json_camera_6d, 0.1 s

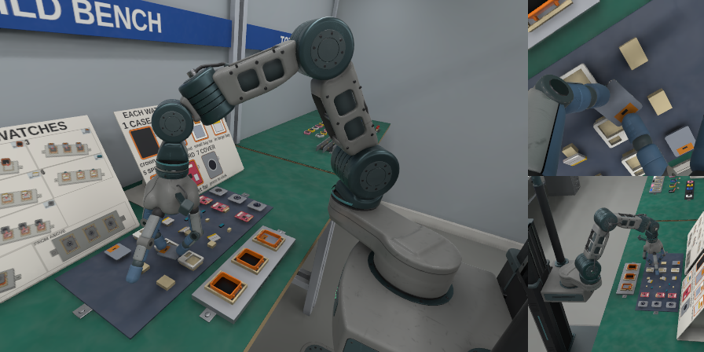R -195 144 575, -13 93 33, -96 -20 19, 25, tips 0 -22 157, 117 0 144, 0 22 158, -120 0 142. Base. Camera 1253, 9 -90 -42
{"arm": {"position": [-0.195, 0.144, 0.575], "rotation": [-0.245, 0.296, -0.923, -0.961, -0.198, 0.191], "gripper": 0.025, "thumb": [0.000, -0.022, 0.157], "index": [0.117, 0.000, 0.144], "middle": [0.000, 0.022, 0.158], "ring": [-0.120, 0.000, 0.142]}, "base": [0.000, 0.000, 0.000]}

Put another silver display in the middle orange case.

{"arm": {"position": [-0.141, 0.147, 0.585], "rotation": [-0.312, 0.280, -0.908, -0.942, -0.214, 0.258], "gripper": 0.010, "thumb": [0.000, -0.019, 0.157], "index": [0.116, 0.000, 0.145], "middle": [0.000, 0.018, 0.156], "ring": [-0.119, 0.000, 0.142]}, "base": [0.000, 0.000, 0.000]}
